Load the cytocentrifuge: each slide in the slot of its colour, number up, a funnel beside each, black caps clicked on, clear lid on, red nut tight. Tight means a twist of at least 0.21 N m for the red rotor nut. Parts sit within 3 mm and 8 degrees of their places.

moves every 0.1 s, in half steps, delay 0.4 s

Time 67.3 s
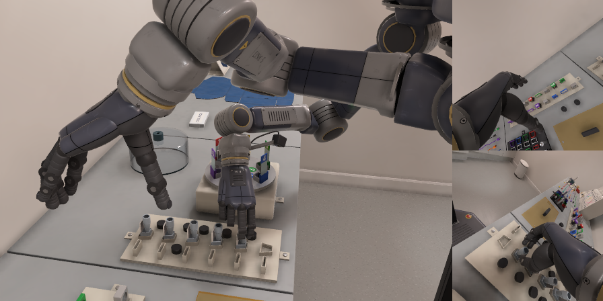C526 R512635431500600500508500400022t515528624i524565625m506565625r490540566l478539560e569598498 L469562349500600500598500482096t515512623i521394624m504394625r487393622l472396602e517538407

Rt500498500i500495500m500496500
Rt500501500i500499500m500499500
Rt500507498i499498499m500498499r500500499l501500499
R502496501t501514496i499497498m500497498r500500497l501500497
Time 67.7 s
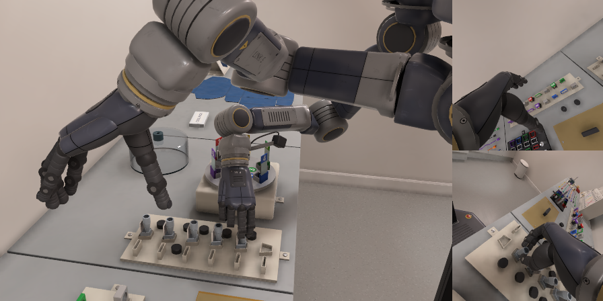C526 R512635431500600500508500400013t515531624i524560625m506559625r490540566l478539560e569599498 L469562349500600500598500482096t515512623i521394624m504394625r487393622l472396602e517538407

R502482501t501515496i499495498m500495497e492490509
R502464501500504500500i499493497m499494497r500500497l501500497e489488512
R502444508500516500500m499493497r500500497l501501497e498492513
R503428518500528500500
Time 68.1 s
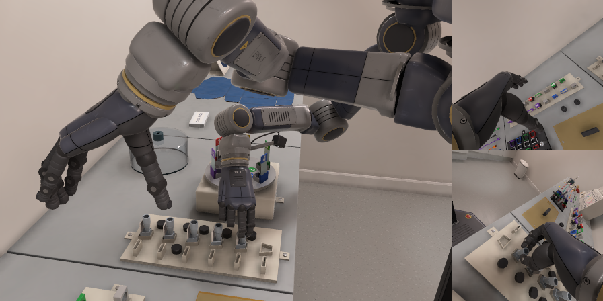C526 R512635431500600500508500400012t515531624i524558626m506558625r490540566l479539560e569598498 L469562349500600500598500482096t515512623i521394624m504394625r487393622l472396602e517538407

R504414534500538500500r500500497l500500498
R506406553500544500500i498494498r500500497l500500498
R505408565500548500500
R506414574500548500500
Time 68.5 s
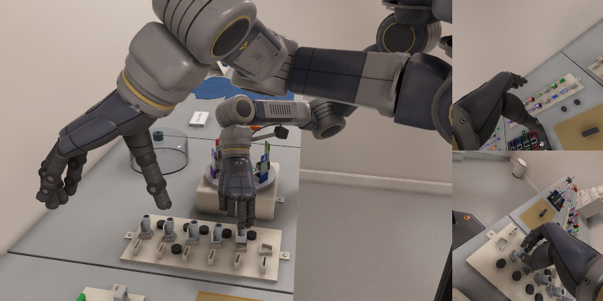C526 R512628432500600500503500400009t515533624i524558625m506558625r490540562l479539556e568597500 L469562349500600500598500482096t515512623i521394624m504394625r487393622l472396602e517538407

R508422579500546500500i499493498r500501498l500501499e517482535
R508426586499546498500
R507434592499548498500
R509442596500546500500r499501499l500501499
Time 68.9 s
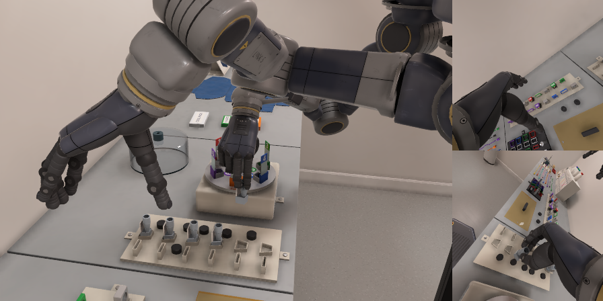C526 R512608442500600500471500404009t515533624i523558625m506557625r490540559l479540553e572596505 L470562349500600500598500482096t515512623i521394624m504394625r487393622l472396602e517538407

R508452600502546499500
R509464604502548499500
R508486608502548499500r500502499e541496517
R507512605500546500500e551510501
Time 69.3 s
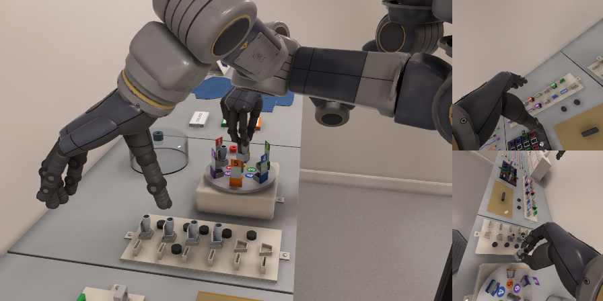C526 R513592461500600499438499421009t515533624i524558625m506557625r490541557l479541552e576592512 L469562349500600500598500482096t515512623i521394624m504394625r487393622l472396602e517538407

R507546590500546500500
R506576567502546499500
R504588539502542499500
R503584516502536499500
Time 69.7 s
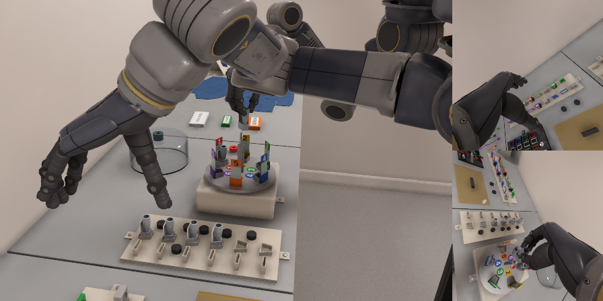C526 R514585485500600500414500448009t515533624i524558625m506557625r490542556l478542551e584591517 L469562349500600500598500482096t515512623i521394624m504394625r487393622l472396602e517538407

R501566504502524499500
R501548498502510499500
R501526498
R501506498501502502500
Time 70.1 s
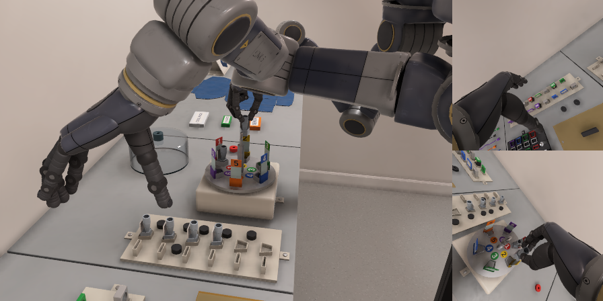C526 R515599501500600499402500481009t515533624i524558625m506557625r490543556l478542551e596600506 L470561349500600500598500482096t515512623i521394624m504394625r487393622l472396602e517538407

hold
hold
R502508499494494502500
R501516504488490502500
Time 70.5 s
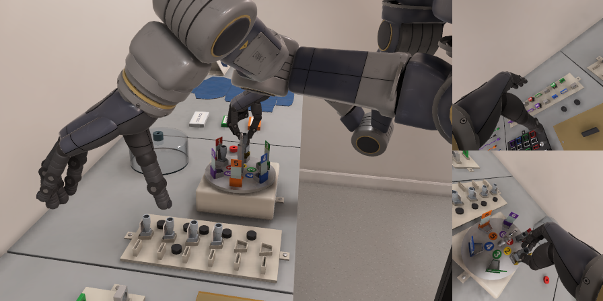C526 R515610501500600500400500492009t515533624i524558625m506557625r490543556l478542551e600606495 L469562349500600500598500482096t515512623i521394624m504394625r487393622l472396602e517538407

R502514508490492501500
R505510511
R504510507
R502512501e505500496
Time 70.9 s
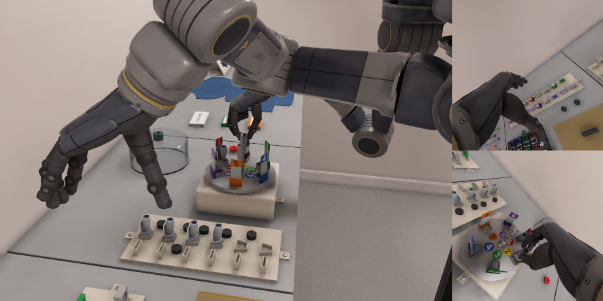C526 R515611501499600498400499491009t515533624i524558625m506557625r490543556l478542551e600607494 L469562349500600500598500482096t515512623i521394624m504394625r487393622l472396602e517538407

R501514498e506502494
R501514498
R501512498
R503510497
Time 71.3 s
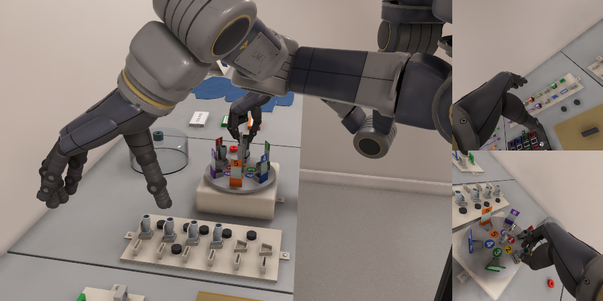C526 R515614503499600493401498487009t515533624i524558625m506557625r490543556l478542551e601607493 L469562349500600500598500482096t515512623i521394624m504394625r487393622l472396602e517538407

hold
R501500498
hold
hold
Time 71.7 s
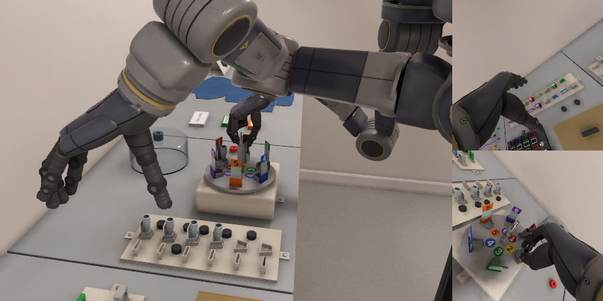C526 R515617503499600494401498487009t515533624i524558625m506557625r490543556l478542551e602608491 L470562349500600500598500482096t515512623i521394624m504394625r487393622l472396602e517538407

R502498499t500509497i499495498m500496498
Rt500503499i500498499m500499499
Rt500499500i500501500m500501500
Rt500498500i500502500m500502500
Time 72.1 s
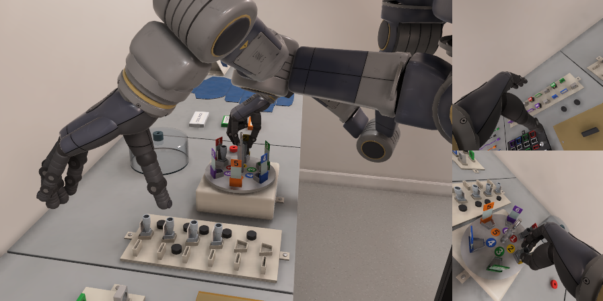C526 R515618503499600494401498487009t515533624i524558625m506557625r490543556l478542551e602608490 L470562349500600500598500482096t515512623i521394624m504394625r487393622l472396602e517538407

Rt500497500i500503500m500503500
R502492499t500496500i500504500m500504500
R501474498502496499500i500505500m500504500
R501454496502488499500t500499500i500504500m500504500r500499502l500499504
R500432492500476500500r500498506l500499503
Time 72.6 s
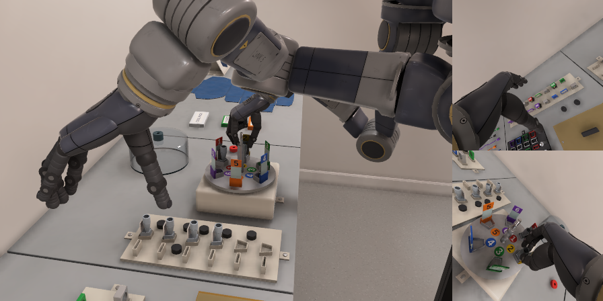C526 R515618503499600494401498487013t515531624i524559625m506559625r490543556l478542551e602608490 L469562349500600500598500482096t515512623i521394624m504394625r487393622l472396602e517538407

R498416480500464500500m500502500r500499504l501498506
R490418453502454501500r500499506l501499504
R483434426502450501500r500499505l500500503e445450567
R476468403502448499500r500498503l500500502e443464539
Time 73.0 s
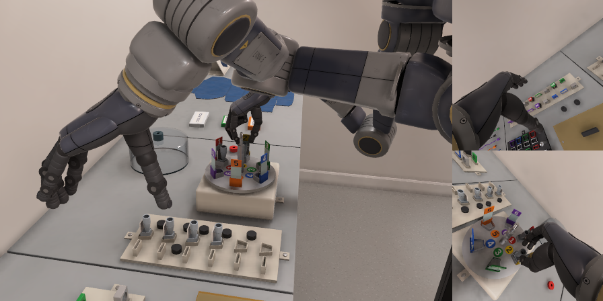C526 R515613502500600495401499483021t515528624i524564625m506563625r490543556l478541552e601606496 L469562349500600500598500482096t515512623i521394624m504394625r487393622l472396602e517538407

R473504391500446500500r500500502e444482509
R474530389501446502500r500500501e450496493
R475546393501448502500t500499500l501500501
R476556396501448502500
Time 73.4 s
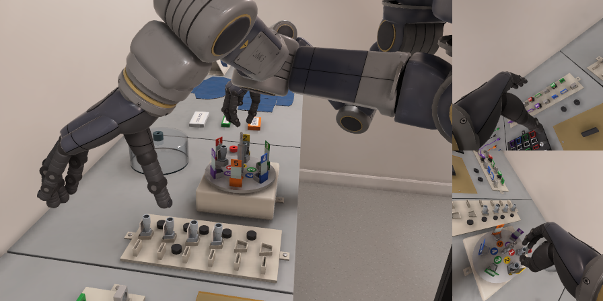C526 R513596493501600496412499453022t515528624i524565625m506565625r490541564l478540558e591596513 L470562349500600500598500482096t515512623i521394624m504394625r487393622l472396602e517538407

R476564403501446502500
R477568406501446504500
R478572408501448504500
R481576410501448502500
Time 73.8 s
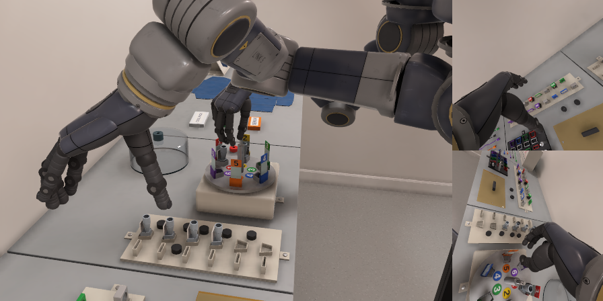C526 R507601469502600498438500421022t515528624i524565625m506565625r490540566l479539559e579594512 L469562349500600500598500482096t515512623i521394624m504394625r487393622l472396602e517538407

R481574418499450502500e440486468
R486562435499460502500e450486474
R491550459499472504500
R496542480499484502500
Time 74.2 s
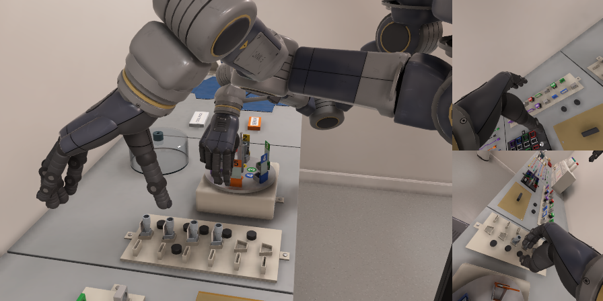C526 R502616448502600500475500403023t515527624i524565625m506565625r490540566l479539559e568593506 L469562349500600500598500482096t515512623i521394624m504394625r487393622l472396602e517538407

R500534494
R503518501
R503506501
hold
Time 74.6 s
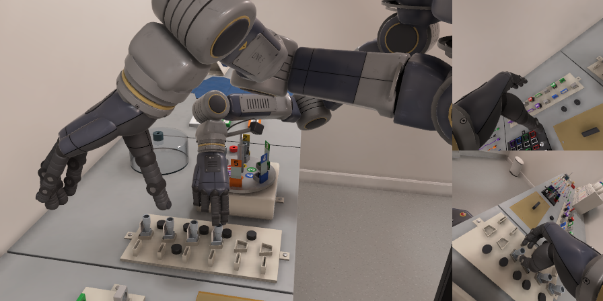C526 R499630434500600500506500400023t515527624i524565625m506565625r490540566l479539559e557591500 L469562349500600500598500482096t515512623i521394624m504394625r487393622l472396602e517538407

R502498499
Rt500503500i500497500m500497500
Rt500504500i500496500
R502500501i500496500m500496500
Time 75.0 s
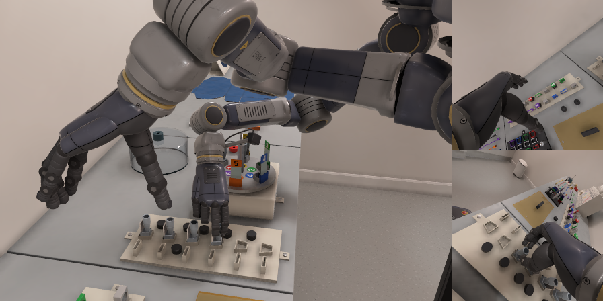C526 R498635433500600500508500400023t515527624i524565625m506565625r490540566l479539559e558592498 L470562349500600500598500482096t515512623i521394624m504394625r487393622l472396602e517538407

Rt500503500i500495500m500496500
R502500499t500503500i500495500
Rt500503500i500495500m500496500
Rt500499500i499500500m500496500
Rt501500500i500499500m500501500
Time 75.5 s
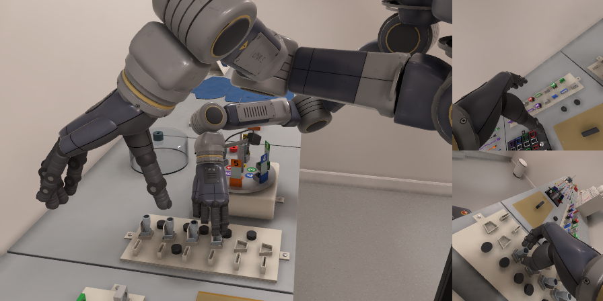C526 R498635433500600500508500400016t515531624i524562625m506562625r490540566l479539559e558592498 L469562349500600500598500482096t515512623i521394624m504394625r487393622l472396602e517538407

R502496499t501506498i499497499m500499499
R504482501t501512497i499494498m500498498r500500497l500500497
R506462500500498500500m500496498
R514440504500492500500i499494498r500500497
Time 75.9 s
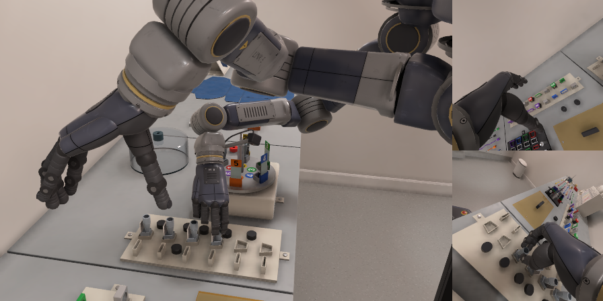C526 R498635433500600500508500400012t515531624i524558626m506559625r490540566l479539559e558592498 L469562349500600500598500482096t515512623i521394624m504394625r487393622l472396602e517538407

R524424509500486500500r500500497l501500498
R529410520500484500500l501501498e485468526
R531402534502482499500t501510497i499493498r500500497l501501498
R529404552502480499500t501511496m500495498r500500497l500500498
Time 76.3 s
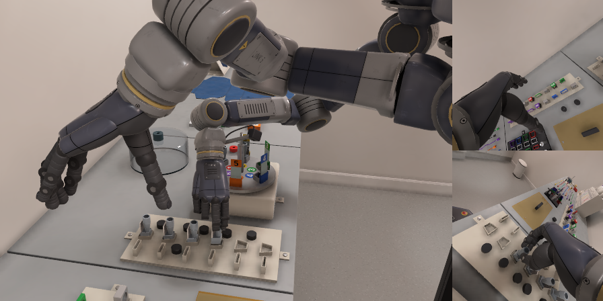C526 R499631433500600500509500400010t515533624i524558626m506559624r490540564l479540557e557591499 L469562349500600500598500482096t515512623i521394624m504394625r487393622l472396602e517538407

R526414565500480500500t501512496i498492497l500500498
R520426580499480498500t501513496m500494498r500501497l500500498e498452547
R515438590499480498500l500501498e504430566
R508456600500480500500e512418572
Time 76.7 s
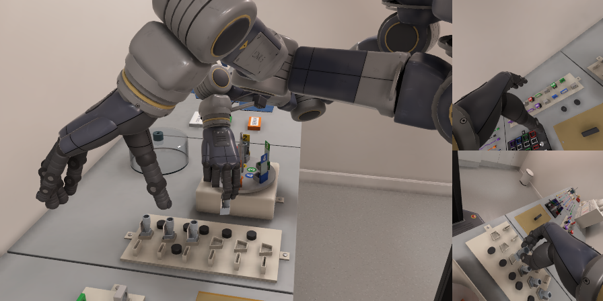C526 R504612438500600500521500402010t515533624i524558626m506559624r490540561l479540555e555585504 L469562349500600500598500482096t515512623i521394624m504394625r487393622l472396602e517538407

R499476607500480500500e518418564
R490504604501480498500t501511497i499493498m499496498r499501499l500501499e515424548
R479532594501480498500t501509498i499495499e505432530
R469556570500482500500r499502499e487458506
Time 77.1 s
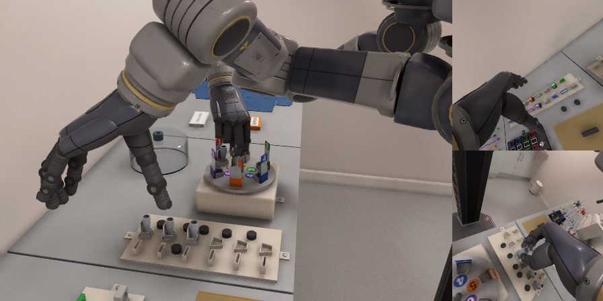C526 R508596455500600500535500406009t515534624i524557625m506558625r490541557l479541552e554575515 L469562349500600500598500482096t515512623i521394624m504394625r487393622l472396602e517538407

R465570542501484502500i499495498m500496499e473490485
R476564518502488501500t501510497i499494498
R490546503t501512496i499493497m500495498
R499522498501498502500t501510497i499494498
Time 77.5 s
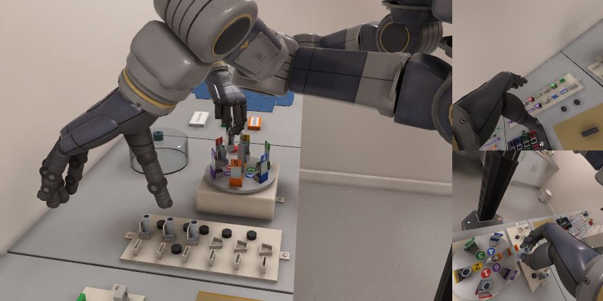C526 R505596478500600500549500413009t515533624i524557626m506558625r490542556l478542551e558558526 L470561349500600500598500482096t515512623i521394624m504394625r487393622l472396602e517538407

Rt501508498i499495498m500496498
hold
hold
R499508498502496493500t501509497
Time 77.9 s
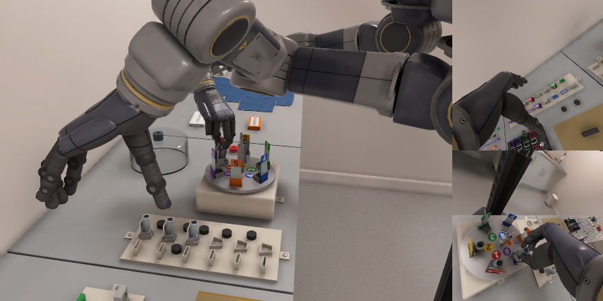C526 R499610484500600500556500417009t515534624i524557626m506558625r490543556l478542551e554559523 L469562349500600500598500482096t515512623i521394624m504394625r487393622l472396602e517538407

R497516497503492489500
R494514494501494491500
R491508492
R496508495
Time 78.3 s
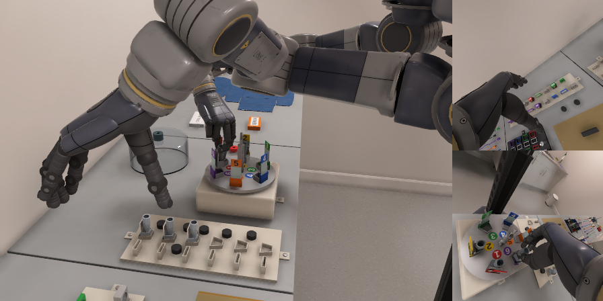C526 R499610484500600500557500418009t515533624i524557625m506558625r490543556l478542551e554559523 L470561349500600500598500482096t515512623i521394624m504394625r487393622l472396602e517538407

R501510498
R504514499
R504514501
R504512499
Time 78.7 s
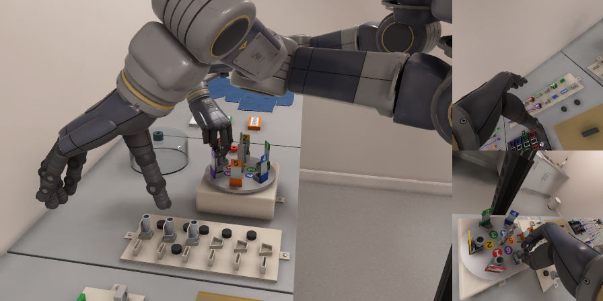C526 R498613483506600501560498420009t515533624i524557625m506558625r490543556l478542551e549559519 L469562349500600500598500482096t515512623i521394624m504394625r487393622l472396602e517538407

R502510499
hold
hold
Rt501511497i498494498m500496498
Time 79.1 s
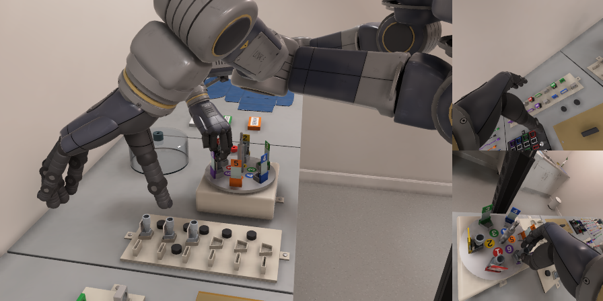C526 R498616483505600501560498420009t515533624i524557625m506558625r490543556l478542551e549561519 L470561349500600500598500482096t515512623i521394624m504394625r487393622l472396602e517538407

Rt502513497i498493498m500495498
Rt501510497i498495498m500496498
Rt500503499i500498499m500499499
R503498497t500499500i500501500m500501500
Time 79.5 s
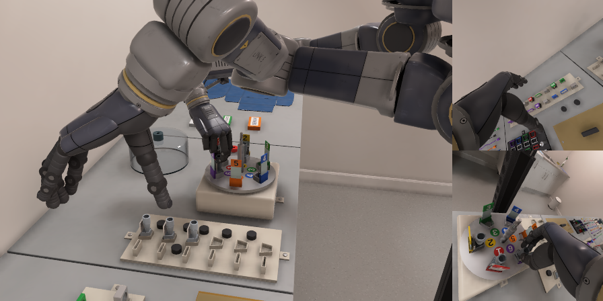C526 R498618483505600501560498420009t515533624i524557625m506558624r490543556l478542551e549561519 L470561349500600500598500482096t515512623i521394624m504394625r487393622l472396602e517538407

Rt500498500i501502500m500502500
Rt500497500i500503500m500503500
Rt500496500i500504500m500505500
R502494499i500504500
R502474499500502500500t500499500i500505500m500503501r500499502l500499501e497486503
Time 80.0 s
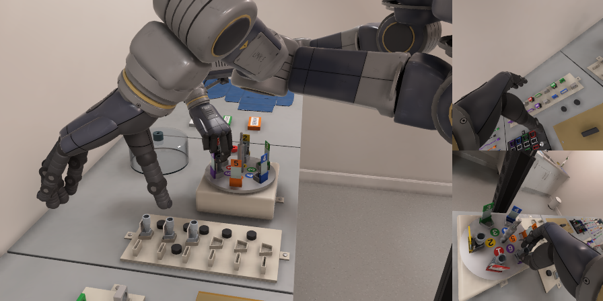C526 R498618483505600501560498420011t515532624i524558625m506559624r490543556l478542551e549561519 L469562349500600500598500482096t515512623i521394624m504394625r487393622l472396602e517538407

R501450496501506502500m500502501r500498506l501498505e499474511
R499428484501514502500i499503500r500499505l500498504e502472512
R494420468499520502500t500499500r500499503l501498506e496474507
R485444444499522502500r501498503
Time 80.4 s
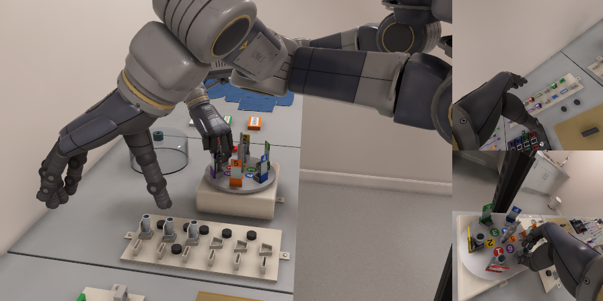C526 R498617483505600501560498420019t515528624i524562625m506563624r490543556l478542551e550561519 L469562349500600500598500482096t515512623i521394624m504394625r487393622l472396602e517538407

R478480421501522502500r501498503l501500504
R474516408501522502500r500499503l500500502
R473544406499524502500m501501500e478526469
R474562410499526502500r500501501e482530468
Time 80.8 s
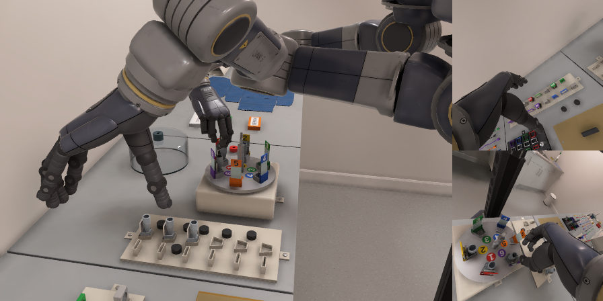C526 R497603480504600501552498414022t515528624i524566625m506565625r490541561l478539556e550556522 L470561349500600500598500482096t515512623i521394624m504394625r487393622l472396602e517538407

R477572413501526504500r500501501e482536464
R479578419501526504500r500501501e486542460
R479580425499526504500e488542460
R482576436499524504500r500500501e491538463
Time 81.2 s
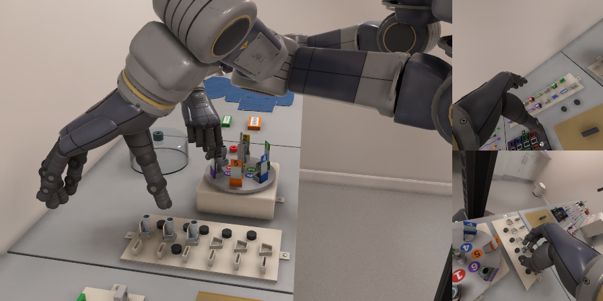C526 R492605461503600500536499407023t515528624i524566625m506565625r490539564l478539559e546559516 L469562349500600500598500482096t515512623i521394624m504394625r487393622l472396602e517538407

R487568452501518504500e494530468
R494554475501510502500e497524476
R500540492e502518485
R502522501e502510493
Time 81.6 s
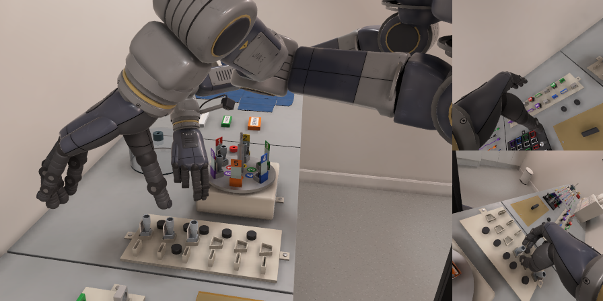C526 R486622443501600500517500401023t515528624i524566625m507566625r490540566l478539559e543567508 L470562349500600500598500482096t515512623i521394624m504394625r487393622l472396602e517538407

hold
hold
hold
Rt500503500i500496500m500496500
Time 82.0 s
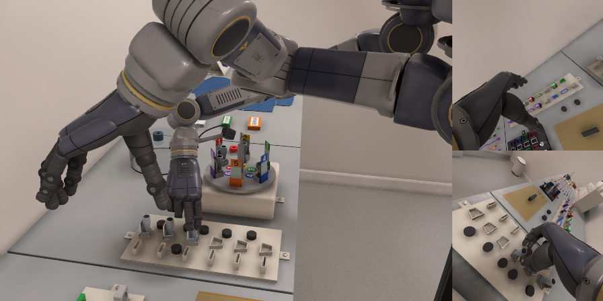C526 R484634436501600500508500400023t515528624i524566625m507566625r490540566l478539559e542572503 L469562349500600500598500482096t515512623i521394624m504394625r487393622l472396602e517538407

R502500499t500504500i500495500m500495500
Rt500504500i500495500m500495500
Rt500504500i500495500m500495500
Rt500503500i500495500m500495500
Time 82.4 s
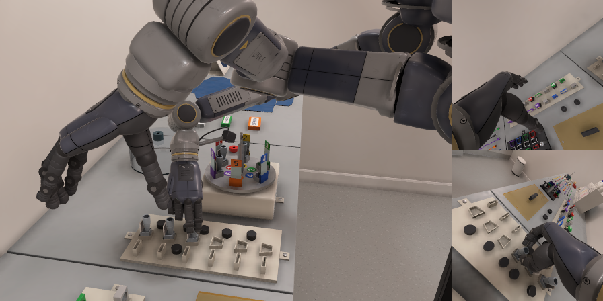C526 R484635436500600500508500400023t515528624i524566625m507566625r490540566l478539559e542573503 L469562349500600500598500482096t515512623i521394624m504394625r487393622l472396602e517538407

Rt500499500i500495500m500495500
Ri500500499m500497500
R502496499t501507499i499498499m499498499r500500499
R502482501t501514497i499496499m499497498r500500497l501501498
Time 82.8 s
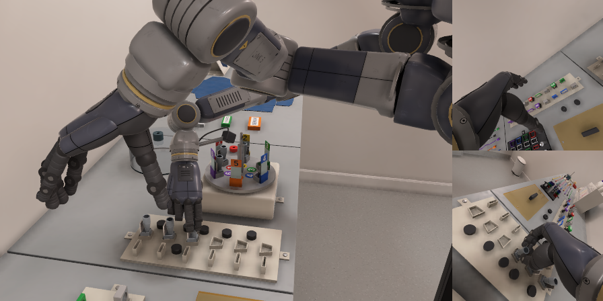C526 R484635436500600500508500400013t515532624i524560626m507560625r490540566l478539559e542573503 L469562349500600500598500482096t515512623i521394624m504394625r487393622l472396602e517538407

R501466502500496500500t501515496i499494498m499496497
R495450506500484500500t501510497r500500497l501501497
R493436512500470500500r500500497
R493418523500458500500r500500497l500500498e464446486
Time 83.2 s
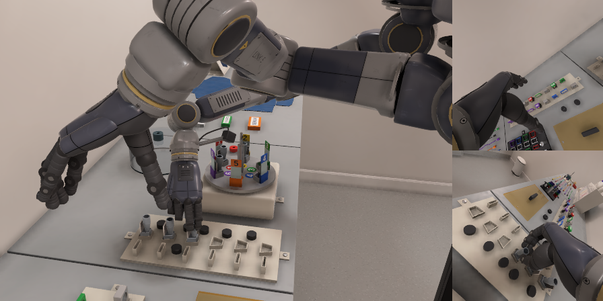C526 R484635436500600500508500400011t515532625i524559625m506557626r490540566l478539559e542573503 L469562349500600500598500482096t515512623i521394624m504394625r487393622l472396602e517538407

R495404533500450500500t501511496r500500497l500500498e462434485
R503400543500446500500t501512496i499494498r500500497l500500498e466436483
R511402551500444500500t501513496i499493498m500495498l500501498e473438487
R523408560500444500500t501514496m500494498r500501497l500501498e480440496
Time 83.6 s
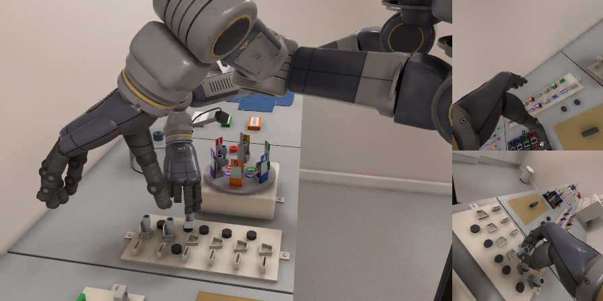C526 R483623438500600500524500403010t515533624i524558625m506558625r490540562l479540556e539568502 L469562349500600500598500482096t515512623i521394624m504394625r487393622l472396602e517538407

R531416568502444499500l500501498
R544430576502444499500l500501498e505450522
R556446579502444499500r499501499e516436537
R568476577501444498500e527432548
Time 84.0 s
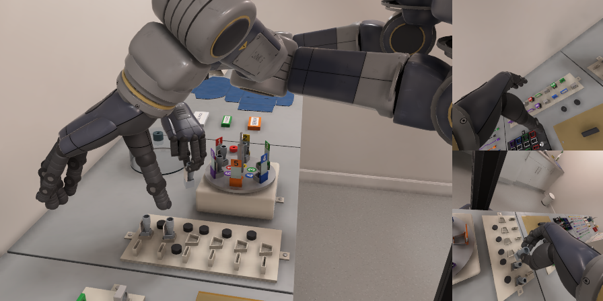C526 R483601448499600500561500421010t515533624i524558625m506558625r490540559l479541553e533554500 L469562349500600500598500482096t515512623i521394624m504394625r487393622l472396602e517538407

R574508571501446497500e536446548
R570548552501446498500t502513496i498493497r500502499e526464532
R561576529500446500500e512470513
R545580511500454500500e499484498
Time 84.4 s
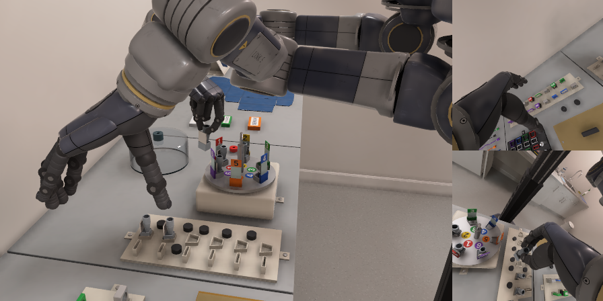C526 R493587465499600500589501454009t514533624i524558625m506558625r490541556l478542551e534541506 L469561349500600500598500482096t515512623i521394624m504394625r487393622l472396602e517538407

R531568499501464498500e493508492
R519554494501476498500e491524490
R509540495500488500500e494522494
R504522499e494510494
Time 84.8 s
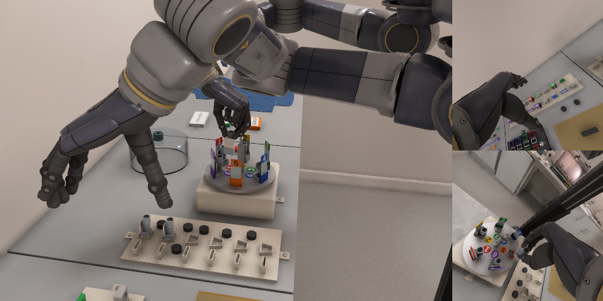C526 R507599475499600500600501492009t514533624i524558625m506558625r490543556l478542551e540532514 L470561349500600500598500482096t515512623i521394624m504394625r487393622l472396602e517538407

Re497506497
hold
hold
R503508497504494501500
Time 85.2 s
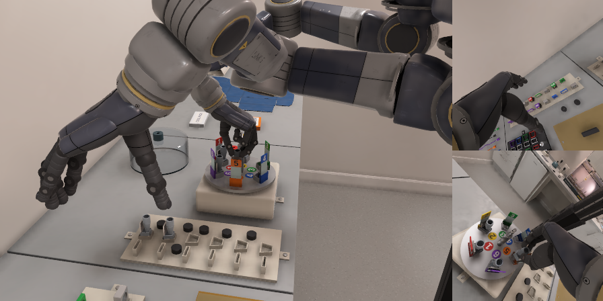C526 R510610474500600500600500508009t514533624i524558625m506558625r490543556l478542551e539534513 L469562349500600500598500482096t515512623i521394624m504394625r487393622l472396602e517538407

R503516495508490500500
R501514489
R500510487
R500510492
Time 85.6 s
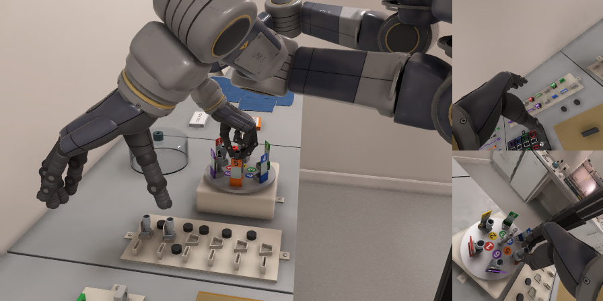C526 R510610475500600500600500508009t514533624i524558625m506558625r490543556l478542551e538535513 L470562349500600500598500482096t515512623i521394624m504394625r487393622l472396602e517538407

R501512498
R502514501500500500500
R504514501
R504512501
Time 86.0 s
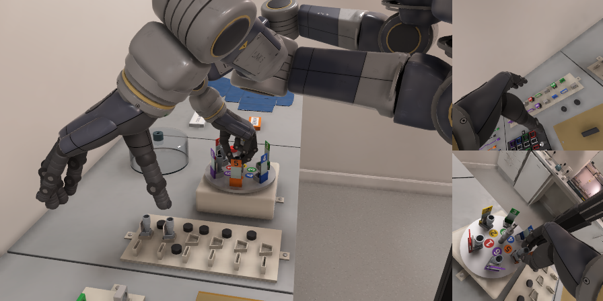C526 R509614473500600504599499512009t515533624i523558625m506558625r490543556l478542551e536537510 L469562349500600500598500482096t515512623i521394624m504394625r487393622l472396602e517538407

R502512499
hold
hold
R502500499t501510497i499494498m500496498
